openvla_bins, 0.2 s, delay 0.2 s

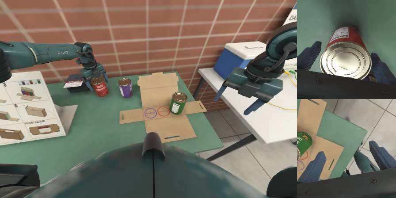R 301 18 369, 2 67 74, 75 48 -46, 87. L -305 -89 633, 0 67 74, 65 -56 51, 96. Base. Head 2 48. Camera 1287, 0 -67 -74

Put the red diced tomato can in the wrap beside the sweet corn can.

128 128 128 128 128 128 202 128 128 128 128 128 128 139 128 128 128 128 128
